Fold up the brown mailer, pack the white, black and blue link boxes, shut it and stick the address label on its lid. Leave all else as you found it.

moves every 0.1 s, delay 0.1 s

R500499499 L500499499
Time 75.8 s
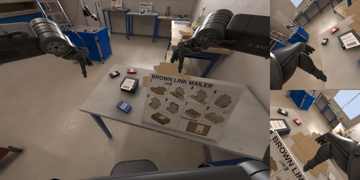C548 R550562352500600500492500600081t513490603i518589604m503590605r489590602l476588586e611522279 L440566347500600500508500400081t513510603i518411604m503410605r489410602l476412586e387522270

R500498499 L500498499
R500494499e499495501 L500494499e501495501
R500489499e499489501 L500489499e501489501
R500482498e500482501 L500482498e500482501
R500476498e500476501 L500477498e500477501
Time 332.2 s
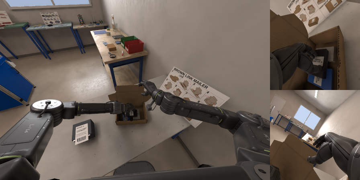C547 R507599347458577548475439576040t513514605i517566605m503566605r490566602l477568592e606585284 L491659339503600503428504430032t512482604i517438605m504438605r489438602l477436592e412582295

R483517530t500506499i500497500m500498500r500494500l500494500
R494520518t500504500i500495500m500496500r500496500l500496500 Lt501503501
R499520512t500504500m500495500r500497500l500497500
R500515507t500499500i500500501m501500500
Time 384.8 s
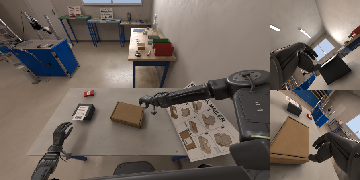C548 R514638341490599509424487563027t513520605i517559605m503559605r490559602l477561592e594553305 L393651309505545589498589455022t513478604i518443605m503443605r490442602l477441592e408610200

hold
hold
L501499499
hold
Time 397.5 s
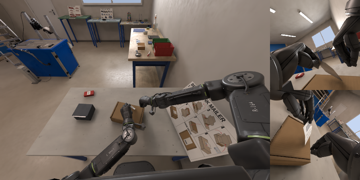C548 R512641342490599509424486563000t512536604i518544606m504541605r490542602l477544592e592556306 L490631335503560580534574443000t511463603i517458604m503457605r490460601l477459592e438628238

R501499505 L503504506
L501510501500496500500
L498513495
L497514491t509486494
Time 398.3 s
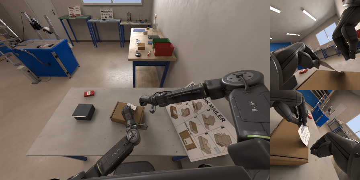C548 R512641344490599509424486563000t512536604i518544606m504541605r490542602l477544592e591555306 L489637334496560580539575446000t511463603i517458604m503457605r490460601l477459592e443629237

R491503495 L495518484
R490503495 L495519485
R490504495 L496519487
R492503496 L497517489
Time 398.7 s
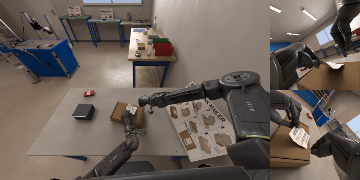C548 R510642343490599509424486563000t512536604i518544606m504541605r490542602l477544592e590557307 L488643329496560580539575446000t511463603i517458604m503457605r490460601l477459592e440629233

R494502496 L498512493
hold
R498500498
hold
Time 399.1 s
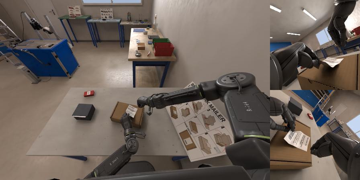C548 R508643342490599509424487564000t512536604i518544606m504541605r490542602l477544592e589558307 L487647327496560580539575446000t511463603i517458604m503457605r490460601l477459592e439629232

hold
R480503504 L500499499500498500500t509485494i499512494
R462509508 L502500499500497500500
R454522508 L502500499500496500500
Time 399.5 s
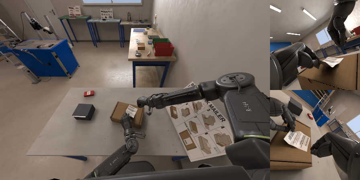C548 R507643343490599509424486564000t512536604i518544606m504541605r490542602l477544592e588559308 L487647327496560580540574446000t512462603i518458604m503457604r490460601l477459592e439629232

R460533506e460531511 L502500499500496500500t501484492i494507497l500499500
R475532502 Lt501484492m500503499l500497500
R488525500 Li495509496
R497513499i499497499 Li498512495
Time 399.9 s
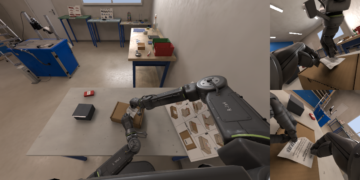C548 R494652345490599508424487563000t512536604i518543606m504541605r490542602l477544592e575567312 L488648327492560580542574448000t512459602i519456605m503459604r490460601l477458592e443629231

Li499514494l500503500
Rt501510496i499493497m500497499
Rt502517492i499488495m500495497 Lt502486493i497516493
Rt503520490i499487494m500494497 L500500501
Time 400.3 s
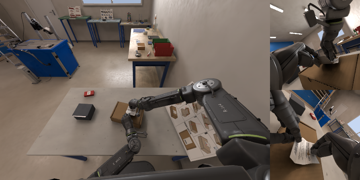C547 R493654346489599509424486563000t513537604i518544606m503541605r490542602l477544592e574569313 L488648327492560580542574448000t513458602i523456606m503460603r490460601l477458592e443629233

R501505500
hold
Rt502513493i496491496
Rm501498499 Lt502493497i501509497m500501500
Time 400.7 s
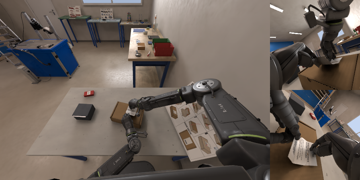C548 R493654346489599509424486563000t513546600i521540604m503539603r490542602l477544592e574570312 L488648327492560579542574448000t512458602i515453606m503460603r490461601l477460592e443629232

Rt502508496 Lt499500500i500501500m500500499
R502504499 Lt500501500i500499500m500499500r500499500l500499500
Lt500502500i499499500m500498500r500498500l500498500
Lt500503500i499499499m500497500r500497500l500497500
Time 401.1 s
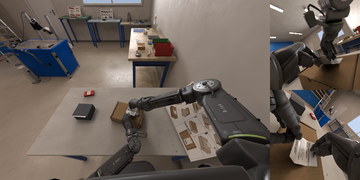C547 R493654345489599509424486563000t512548599i519540604m504538603r490542602l477544592e574570312 L488648327492560580542574448000t512458602i515451607m503460603r490460601l477460592e443629232

Rt502504498i498493497m500499500 Lt499504500i499499499m500496500r500496500l500496500
Rt500496501i499498500m500501501 Lt499506501i499498499m499494501
Rt499491503i499501501m500503502 Li499499499m499494501
Rt499492502i500501501 Lt498507502m499493502
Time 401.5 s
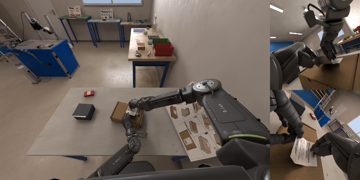C547 R493654345489599509424486563000t512547600i519540604m504537603r490542602l477544592e574570312 L488648327492560580542575448000t513459601i514448606m503459602r490457600l478456592e443629232

Rt499492502 Lt498508502
Rt499493502 Lt498514503i501499499m499489503r500494501l500494500
Rt498494501i501501500 Lt499517503i502499499m500490502
Ri501502501m499504502 Lt500520503i502497500m500488502r499491501l500491500
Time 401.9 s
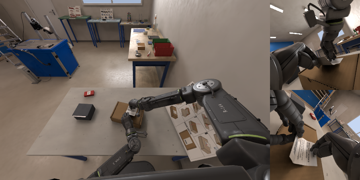C547 R493654345489599509424486563000t512545599i519539605m504537603r490542602l477544592e574570312 L488648327492560580542574448002t512464602i514448605m502452604r490455601l478454592e443629232

Ri502502501 Lt501518502i502498500m502496500l500493500
Rt497494501 L499501495t502519502i502498501m501500500r499494501l499494500
Ri502503501 L497502489t502519502
L493503474499504503500t501504502i501500500m500501500r500499500l499499500
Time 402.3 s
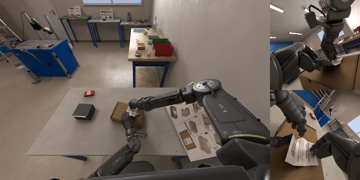C547 R493654346489599509424486563000t512544599i520539604m503537603r490542602l477544592e574570312 L488647327492560580542575448018t511474603i517445605m503443605r489446602l477444592e443629232

Rt496494501 L486502454496513508500t501485498i500504499m500501499
Ri502504501 L484508449493522514500t500493500i500501500m500502500e438487470
L486519460490529518500t500495499i500501500m500501500
L492532481489530518500t501492498i500504499m500503500
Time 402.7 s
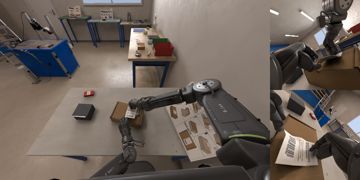C547 R493654345489599509424486563000t512543598i520539604m503536603r490542602l477544592e574570312 L485648315496563578530575441017t513475604i517447605m503445605r489445602l476443592e432627224

L497544500488527516500t500499500i500499500m500501500
Rt495495501 L500541507490520512500
Ri503505502m499505503 L501528506m500499500
L500512503
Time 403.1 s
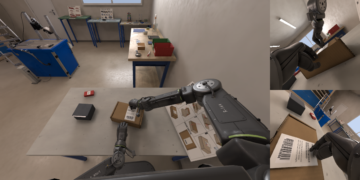C547 R493654346489599509424486563000t512542598i520538604m504536602r490542602l477544592e574570312 L484661311507572569496569428015t513474604i517447605m503446605r489445602l476443592e418623226

Rt495495501
L500500500
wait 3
L501500500
hold
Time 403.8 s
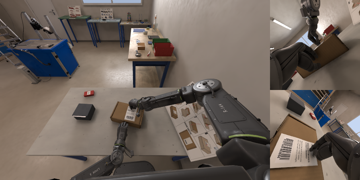C547 R493654346489599509424486563000t512542597i521538604m503536603r490542602l477544592e574570312 L484664312508574567492567426018t513476604i517445605m503446605r489445602l476443592e418623227

hold
hold
hold
R498504490
R496504483
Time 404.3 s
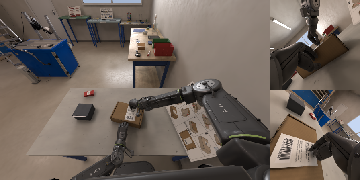C547 R493654346489599509424486563000t512542597i521538604m503536603r490542602l477544592e574570312 L484664312508574567492567426018t513476604i517445605m503446605r489445602l476443592e418623227

R494504476
R494504473 L500500499
R494504472
R494505472
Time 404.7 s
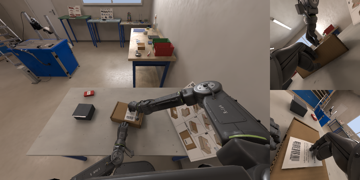C548 R491654339489599509424486564000t512543597i521539605m503536603r490542602l477544592e575571311 L484664312508574567492567426018t513476604i517445605m503446605r489445602l476443592e418623227

R494505472e499510497
R494504473i502504501e498508498
R494504473e498508498
R494502474e499508498
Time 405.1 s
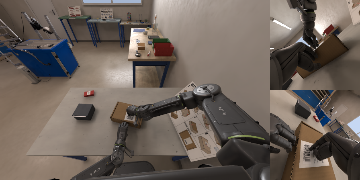C548 R490655332489599509424486564000t512543597i522540605m503536603r490542602l477544592e576574310 L484664312508574567492567426018t513476604i517445605m503446605r489445602l476443592e418623227

R498494480e502501499
R504483487t495496501e509490500
R520472493t495494502i502505502m499506503r500501500l500501500e523477498
R533467494t495489502i502508502m499509503r500504500l500504500e535471493
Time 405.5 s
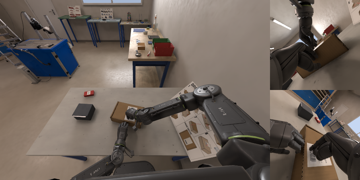C548 R489652325490599509424486563000t512542597i522540605m503537603r490542602l477544592e577575309 L484664312508574567492567426018t513476604i517445605m503446605r489445602l476443592e418623227

R531475495t495487503i502510502m498511503r500506500l500505500e531477492
R519486496i500507501l500505500e519485495
R507495498t498493502i498503500m501504500
Rt501498502i497500500m501502499
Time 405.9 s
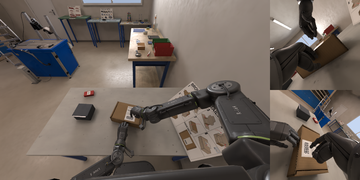C548 R497645324489599509424486563003t508532599i524549607m502546606r490547602l477548592e585568308 L484664312508574567492567426018t513476604i517445605m503446605r489445602l476443592e418623227

Rt502499503m501501500
Ri498499500
R494495501501499504500t502498501i498497499m501500500r500501500l500501500 L501499501
R483487507502498510500t502500502i499500500m500501500 L501499505
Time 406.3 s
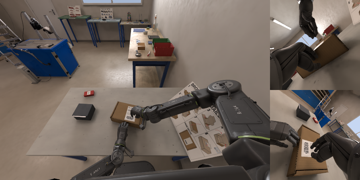C548 R498644323490599509424486564007t509529602i521549607m503548606r490548602l477550592e586567307 L484664312508574567492567426018t513476604i517445605m503446605r489445602l476443592e418623227

R471479512503496516500t502499501i499502499m500502499r500502500l500502500 L501500510
R465475516504496519500m500502500 L501500515
R463473517504496521500t501499500m500502500r500502500l500502500 L502500519
R466471519505496522500t501499501i499502500 L502499521
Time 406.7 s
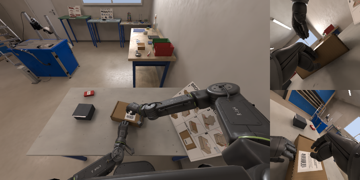C548 R490639327476596511425474560009t511528603i519550606m503550605r490550602l477552592e586570307 L484664315507574567492567426017t513476604i517445605m503446605r489445602l476443592e419624229

R469469520505495524500t501498501i499502500m500502500r500502500l500502500 L503499522
R474467521506495525500t501499501 L503499521m501498501
R480468521507495525500t501499501i499502500m500502500r500502500l500502500 L503499521
R487469521508496525500t500499500 L503500521e505501518
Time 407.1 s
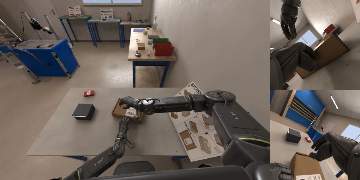C548 R477627335448585513432450554013t512526604i518552606m503552605r490552602l477554592e586578304 L485664323507574567492567426017t513476604i517445605m504447605r489445602l476443592e421625233

R495473519509497525500t500499500m500502500r500502500l500502500 L502499521m500498501
R504478516509498524500m500501500 L502500521
R514485512510499524500t500498500i500501500m500501500 L501499514m499498501
R524492508511501524500t500499500m500501500r500501500 L499497502m499498501
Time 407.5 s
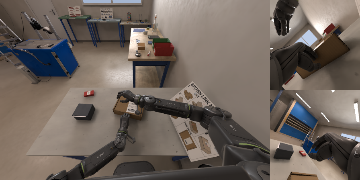C548 R474619340429569517444431547015t512525604i517553606m503554605r490554602l477556592e586593295 L486664329508574567492567426017t513476604i517445605m504446605r489445602l476443592e423625238

R527499504510503520500t500499500 L498496494
R520502501 L498497492m500498500
Lm500501499
hold
